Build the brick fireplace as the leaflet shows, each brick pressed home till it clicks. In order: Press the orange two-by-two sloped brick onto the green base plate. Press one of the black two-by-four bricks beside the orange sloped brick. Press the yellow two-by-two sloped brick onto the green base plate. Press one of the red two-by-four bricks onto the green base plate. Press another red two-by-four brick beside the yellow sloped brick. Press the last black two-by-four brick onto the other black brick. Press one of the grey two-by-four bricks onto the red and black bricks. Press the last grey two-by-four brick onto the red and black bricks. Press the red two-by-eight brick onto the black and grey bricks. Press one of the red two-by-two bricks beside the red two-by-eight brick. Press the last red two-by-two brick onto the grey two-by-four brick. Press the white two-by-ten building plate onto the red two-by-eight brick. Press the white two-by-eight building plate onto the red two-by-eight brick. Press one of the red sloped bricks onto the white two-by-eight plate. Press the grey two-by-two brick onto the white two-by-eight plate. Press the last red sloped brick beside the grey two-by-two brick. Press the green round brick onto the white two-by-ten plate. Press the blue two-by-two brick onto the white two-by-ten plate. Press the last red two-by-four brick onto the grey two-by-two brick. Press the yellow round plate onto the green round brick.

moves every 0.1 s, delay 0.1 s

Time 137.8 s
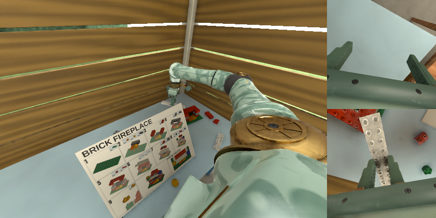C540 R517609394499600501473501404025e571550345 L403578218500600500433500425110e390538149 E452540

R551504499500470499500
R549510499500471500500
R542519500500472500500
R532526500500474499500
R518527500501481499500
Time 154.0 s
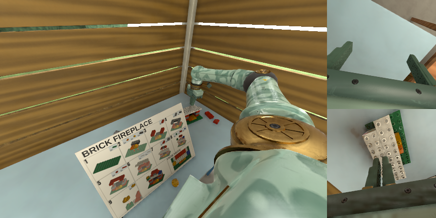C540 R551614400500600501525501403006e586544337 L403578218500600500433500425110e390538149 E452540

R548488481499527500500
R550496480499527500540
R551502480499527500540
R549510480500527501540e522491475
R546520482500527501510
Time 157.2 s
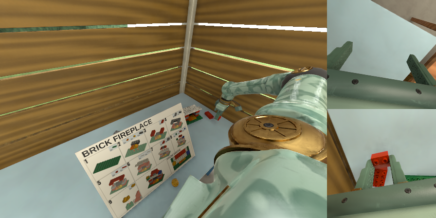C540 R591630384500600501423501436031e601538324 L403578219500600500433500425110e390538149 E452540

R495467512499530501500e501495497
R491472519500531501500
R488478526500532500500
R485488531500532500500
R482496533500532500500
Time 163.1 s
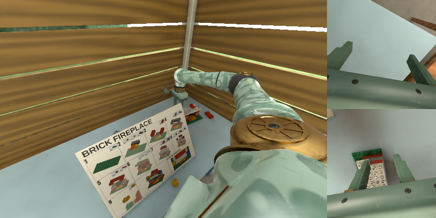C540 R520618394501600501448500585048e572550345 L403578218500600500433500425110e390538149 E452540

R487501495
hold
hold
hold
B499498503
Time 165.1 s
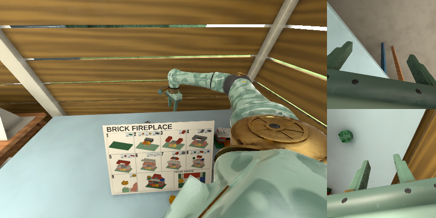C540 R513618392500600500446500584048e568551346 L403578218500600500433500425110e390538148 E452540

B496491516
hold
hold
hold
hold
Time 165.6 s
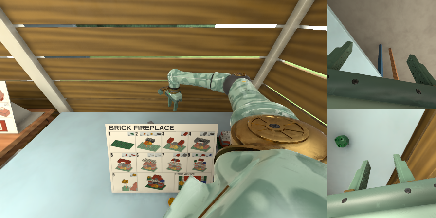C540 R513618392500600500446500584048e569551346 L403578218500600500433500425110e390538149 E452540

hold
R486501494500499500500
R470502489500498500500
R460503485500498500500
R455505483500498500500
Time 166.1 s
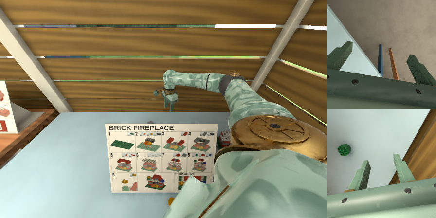C540 R502618388500600500445500583048e562553348 L403578218500600500433500425110e390538149 E452540

R453508482500497500500
R454512483500497500500
R459519485500497500500
R465525486500497500500
R478526491
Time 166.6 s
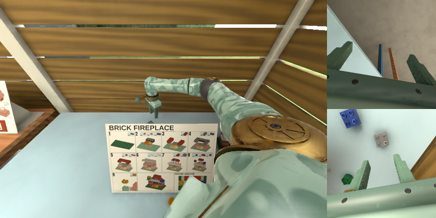C540 R479626379501600499440501580048e544559350 L403578218500600500433500425110e390538149 E452540

R490522496501499501500
R498514499
hold
hold
hold
R500508499
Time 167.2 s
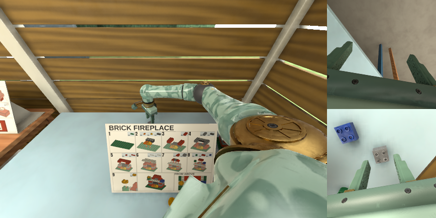C540 R477632378500600500439500579048e541562349 L403578218500600500433500425110e390538149 E452540

R500516499500499500500
R500519499
R500517500
R501512500
R501507500
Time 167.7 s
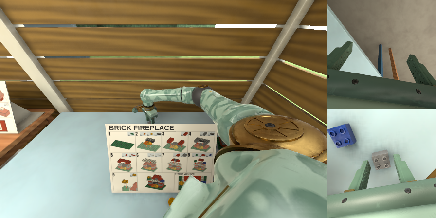C540 R476639378500600500439500579048e540565349 L403578218500600500433500425110e390538149 E452540

hold
hold
R500501500500500500460
R500501500500500500460
R500500499500500500460
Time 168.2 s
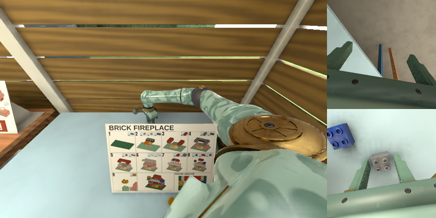C540 R477641378500600500439500579031e540566348 L403578218500600500433500425110e390538149 E452540

hold
hold
R500501500
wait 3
R502483499500493500500
R506464498500485500500
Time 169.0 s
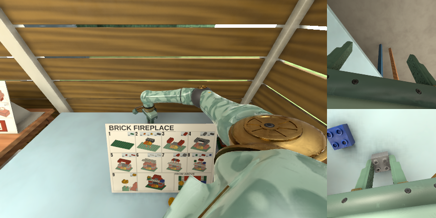C540 R476641378500600500439500579031e540566348 L403578218500600500433500425110e390538149 E452540

R514454496500480500500
R522453494500476500500
R532459491499474500500
R542467489499473499500
R548475487500474499500
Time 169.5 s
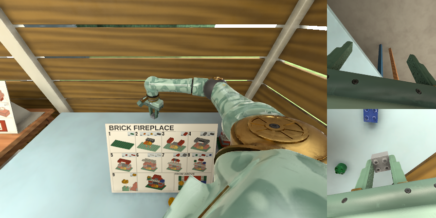C540 R486619376499600501414499550031e554556350 L403578218500600500433500425110e390538149 E452540

R552483485500474499500
R554490485500473499500
R555494485499473499500
R555498484499473499500
R554500484500474500500
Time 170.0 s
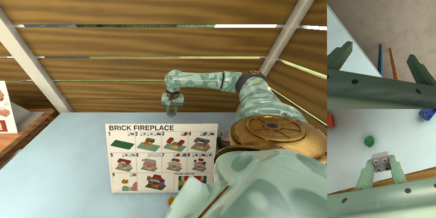C540 R513610368500600501400500503031e580547341 L403578218500600500433500425110e390538149 E452540

R555501485500474500500
R555501485500474499500e538480463
R555501485500474499500
R554501485499474499500
R555501484499474499500
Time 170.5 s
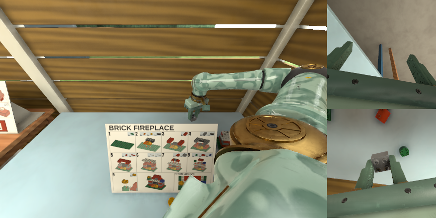C540 R545609359499600501413500451031e605533318 L403578218500600500433500425110e390538149 E452540

R555501484500473500500e524491455
R554501485500473500500e522496454
R553501485500474499500e517499456
R554501485500474499500e514502456
R553501486500474499500e512505456
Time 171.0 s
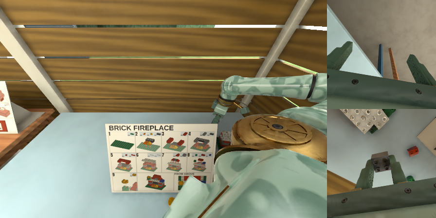C540 R572610352499600500442499418031e614531298 L403578218500600500433500425110e390538149 E452540

R552503486501475499500e508508461
R547507487500477499500e506511467
R532512491500483499500
R517515495500489499500
R507511499
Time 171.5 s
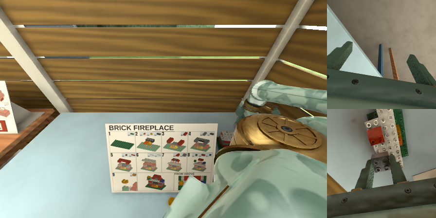C540 R597613345499600500482500402031e619537279 L403578218500600500433500425110e390538149 E452540

R502504500500498500500
hold
hold
R499509501500501499500
R498517502
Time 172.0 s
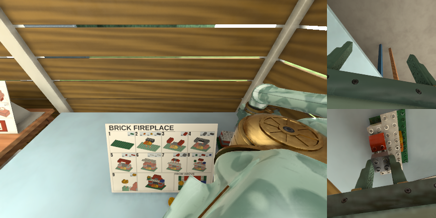C540 R598615345500600500485500401031e619538279 L403578218500600500433500425110e390538149 E452540

R499516502
R500511500e500507502
R501508499e500506500
R501505500e500504500
R500504500
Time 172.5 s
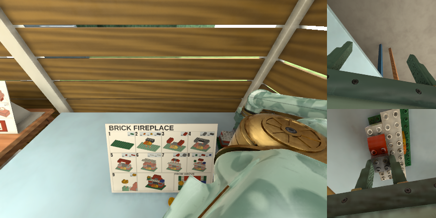C540 R598621345500600500485500401031e619541281 L403578218500600500433500425110e390538149 E452540

R500504499
hold
hold
R500501500
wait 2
R500504500
R500507500499500500500
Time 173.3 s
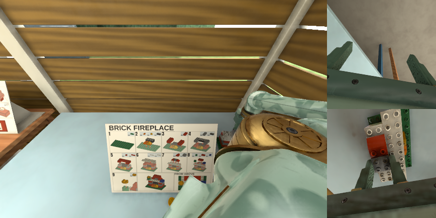C540 R598623345501600500485500401031e619542281 L403578218500600500433500425110e390538149 E452540

R500509500
R500510500
R500508500
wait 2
R500507500
R500506500
R500505500
R500504500
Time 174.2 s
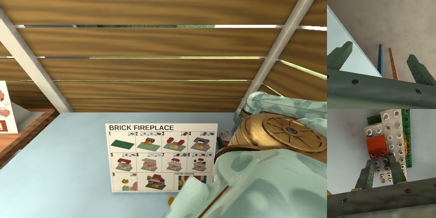C540 R598623345501600499485499401031e619542282 L403578219500600500433500425110e390538149 E452540

R500503500
R500502500500500500510
R500502500500500500507
hold
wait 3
R496485500e500495497
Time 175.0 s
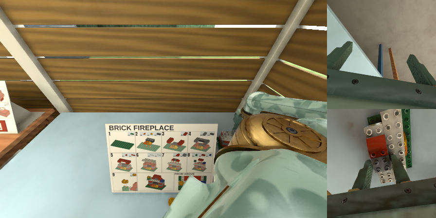C540 R598623345501600499485499401038e619541282 L403578218500600500433500425110e390538149 E452540

R489472499501502501500
R472476497501504501500
R454488497500505500500
R445497497500506500500e496492526
R445501497500506501510e495498529
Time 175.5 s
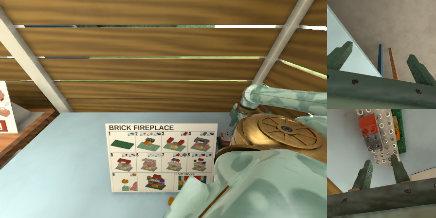C540 R583614344501600500479500402038e618535287 L403578218500600500433500425110e390538149 E452540

R445502496500506501500e492499535
R446504496499506501500e489501540
R446510496500506501500e484505544
R449517496500506500500e480509547
R456527497500506501500
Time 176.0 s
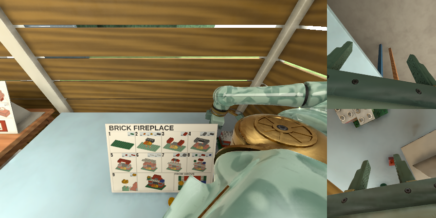C540 R554617342501600500468500405048e610537309 L403578218500600500433500425110e390538149 E452540

R467535498500505501500
R482534498500504501500
R493527499500503501500
R499515500
R501506500
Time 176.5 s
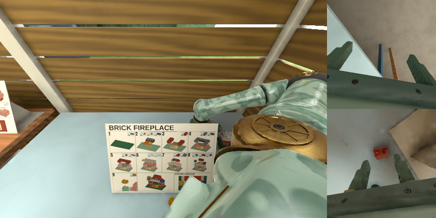C540 R542631341500600500461500408048e602540322 L403578218500600500433500425110e390538149 E452540

R501501500500500500500
hold
hold
R500509501
R500517501
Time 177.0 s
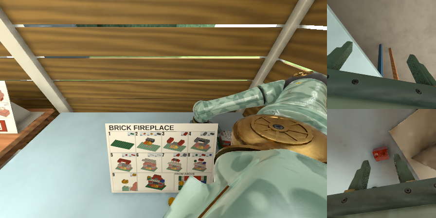C540 R542632341500600500461500408048e602541323 L403578218500600500433500425110e390538149 E452540

R500519500
R500516500
R500511500
R500507500
R501504500500501500500
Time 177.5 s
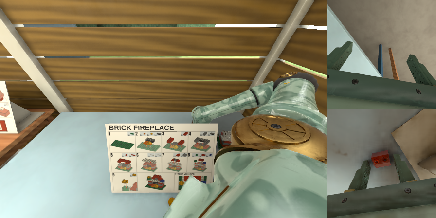C540 R542640342500600500461500408048e598542327 L403578218500600500433500425110e390538149 E452540

hold
R500501499
R500501499500500500460
R500501500500500500460
R500501500500500500460
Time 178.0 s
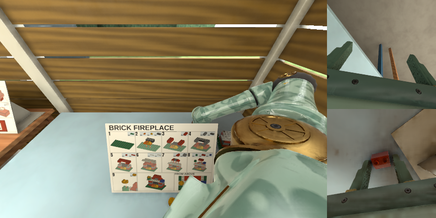C540 R542641341500600500460500408031e598543327 L403578218500600500433500425110e390538149 E452540

R500501500500500500490
R500501499500500500490
R500501500500500500490
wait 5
R501484500500498500500
R502466500500497500500e517493481
R505455502500496500500e519493476
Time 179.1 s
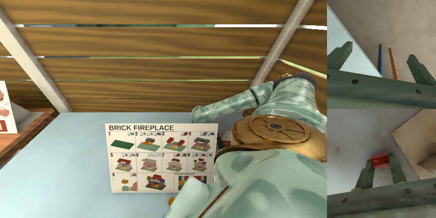C540 R542638341500600500461500408031e599542326 L403578218500600500433500425110e390538148 E452540

R507452506500495500500e518492476
R513453511500495500500e515493476
R520458517500495499500
R531472524500495499500
R539486528500495500500
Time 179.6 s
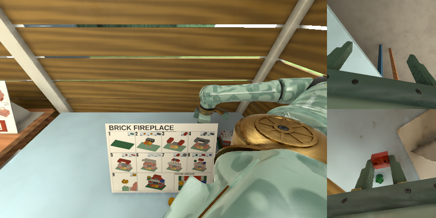C540 R547613346500600500469500405031e608538313 L403578218500600500433500425110e390538149 E452540

R545495524500495500500e510501480
R549499515501496499500e512504474
R551501500501496499500e513502467
R550502486501495499500e514500458
R547503478500495500500e512501456
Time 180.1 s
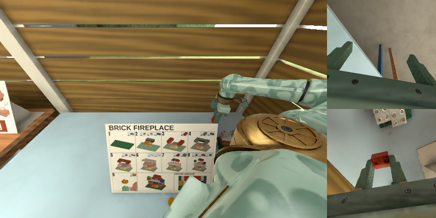C540 R571609355500600500477500403031e614538299 L403578218500600500433500425110e390538148 E452540

R542506477500496500500e508504460
R529512484500497499500e505506472
R515515491500498499500e502507487
R506511496
hold
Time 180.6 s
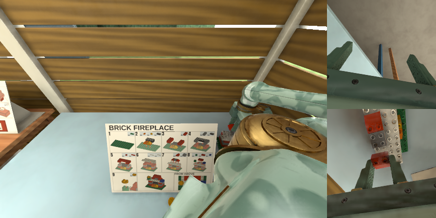C540 R590614346500600500484500401031e619541282 L403578218500600500433500425110e390538149 E452540

hold
hold
R499510501
R498518501499499500500
R499517501
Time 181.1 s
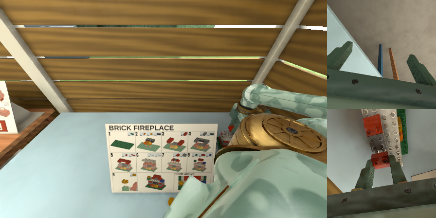C540 R590616346500600500484500401031e619541282 L403578218500600500433500425110e390538149 E452540

R501511501
R501507500
R501505499e500505498
R500505500
R500504500
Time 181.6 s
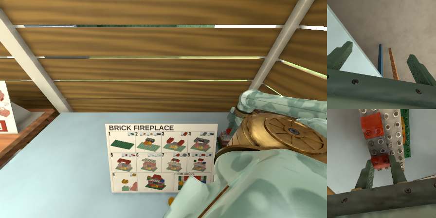C540 R590622346500600499485499401031e618544284 L403578218500600500433500425110e390538149 E452540

hold
hold
R500504499500501500500
R500507499
R501508499
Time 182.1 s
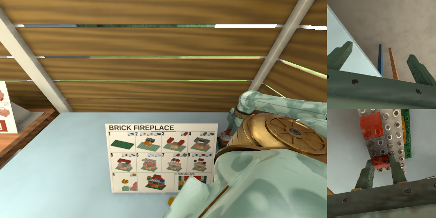C540 R590623346500600500484500401031e618544284 L403578218500600500433500425110e390538149 E452540

R501510500
hold
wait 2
R500507499
R501506499
R500505499
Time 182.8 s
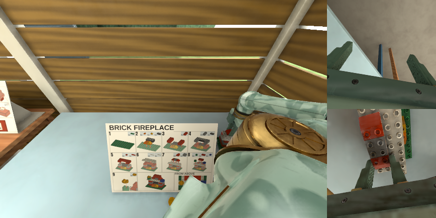C540 R590623346500600500484500401031e618545284 L403578218500600500433500425110e390538149 E452540

R500503499
R500502500
R500501500500500500510
R500501499500500500507
hold
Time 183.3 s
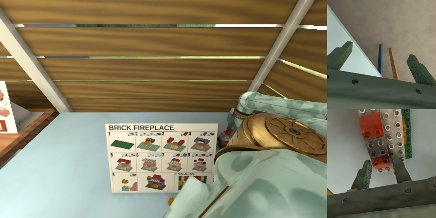C540 R590623346500600500485500401041e618544284 L403578218500600500433500425110e390538149 E452540

R501501500
hold
R500501500
hold
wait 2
R497485502500502500500e500495500
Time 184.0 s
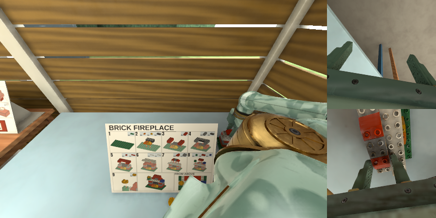C540 R590623346500600500484500401038e618544284 L403578218500600500433500425110e390538149 E452540

R491471507500505500500e500487504
R478476518500509500500e496486524
R465489529500513501500e491491542
R458497535500515501500e486496550
R455499534500516500510e482499551
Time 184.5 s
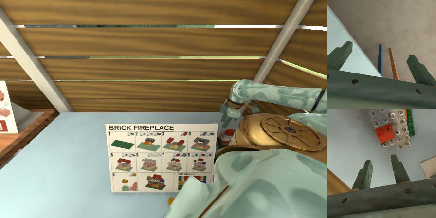C540 R579614355500600500469500405038e616540293 L403578218500600500433500425110e390538149 E452540

R453500529500516500500e479502548
R451501524500515501500
R449501517500515501500
R447501510500516500500
R446501502501516500500
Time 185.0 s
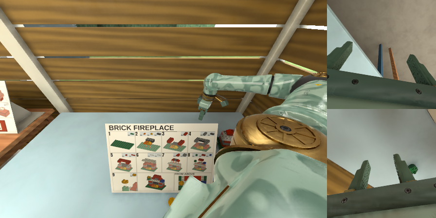C540 R552614368500600499443499418048e605540318 L403578218500600500433500425110e390538149 E452540

R446502496501515500500
R447508492500515501500
R450517490500516501500
R461528492500516501500
R472537494500514501500
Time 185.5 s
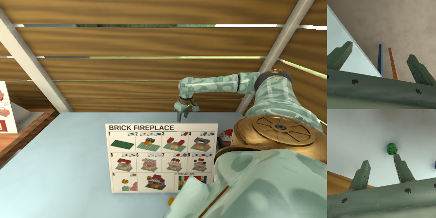C540 R523621365500600500419500441048e586545337 L403578218500600500433500425110e390538149 E452540

R485535497500511501500
R495528499500507500500
R500515500
hold
hold
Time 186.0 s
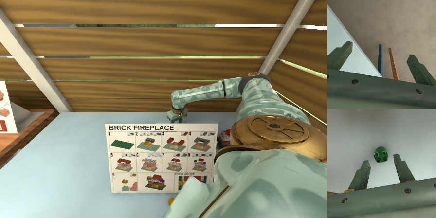C540 R518632365500600500413500450048e580548341 L403578218500600500433500425110e390538149 E452540

hold
R501509500500501501500
R501517500
R501519500
R500516500e494502503
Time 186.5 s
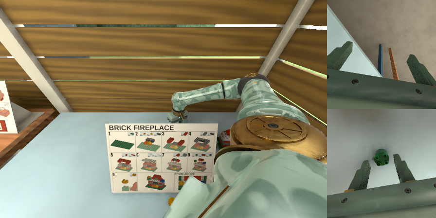C540 R519637365500600500413499451048e580549341 L403578218500600500433500425110e390538149 E452540

R500512499e494501503
R500507500
hold
hold
R500500499500500500460
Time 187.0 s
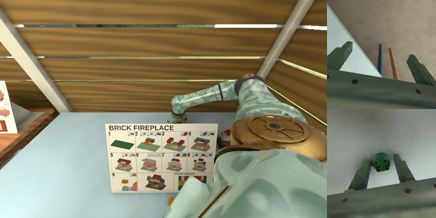C540 R519641365500600500413499451048e578550342 L403578218500600500433500425110e390538149 E452540

R500501499500500500460
R500501500500500500460
R500501500500500500490
R500501500500500500490
R500501500500500500490
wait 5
R502483500500503500500
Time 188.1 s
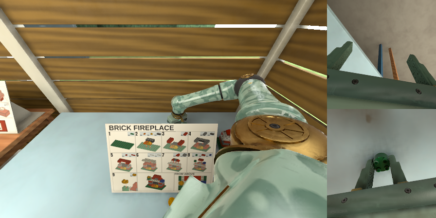C540 R518641365500600500413500451030e578550342 L403578218500600500433500425110e390538149 E452540

R503464500500507500500
R508453500500509500500
R513450500500510500500
R523453501500511499500
R534460503499512499500
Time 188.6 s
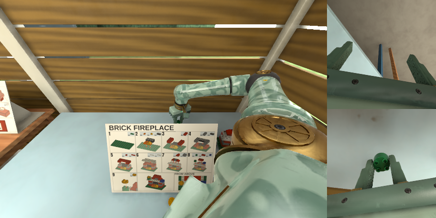C540 R522622365499600501408499462030e586545338 L403578218500600500433500425110e390538149 E452540

R544474503499511500500
R552487503499511500500e533494468
R556496499500512500500
R554501492500512499500
R552501483500511499500
